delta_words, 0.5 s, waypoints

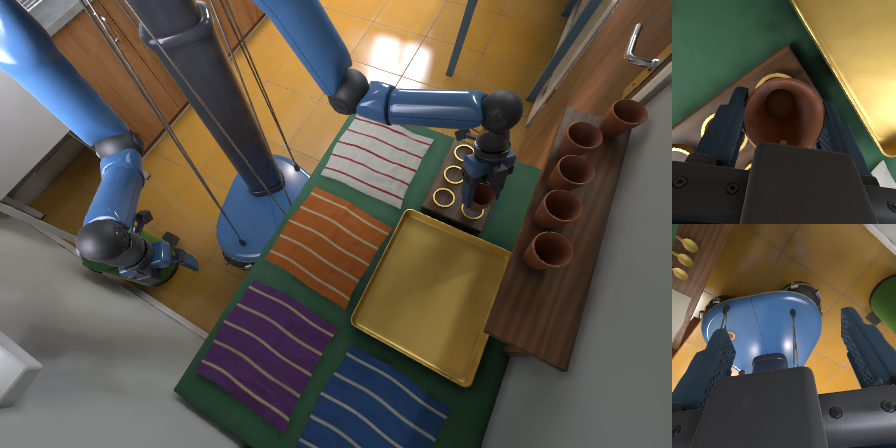R -452 715 182, 0 100 0, -96 0 -27, 94. L 293 698 345, 10 94 -33, -96 0 -29, 60. Base. Camera 796, -7 92 38, 100 8 0

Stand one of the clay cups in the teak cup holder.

R right 0 L right 1 down 5 away 1 close 5 B500500500
